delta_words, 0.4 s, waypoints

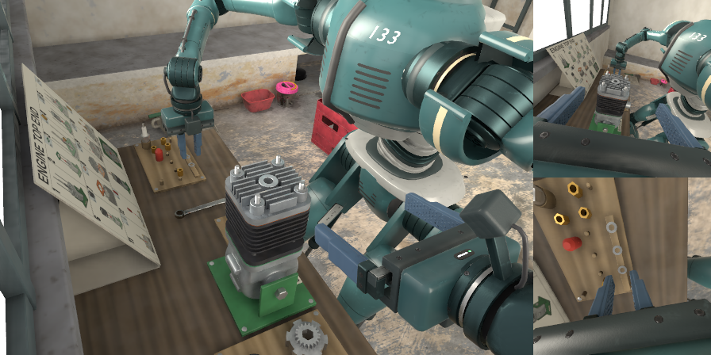R -149 587 808, 0 100 1, 89 -1 46, 25. L 131 293 298, -44 26 86, 89 0 46, 110. Base. Camera 1366, 4 63 78, 100 -6 0

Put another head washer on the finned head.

R down 30 close 3 B500500500
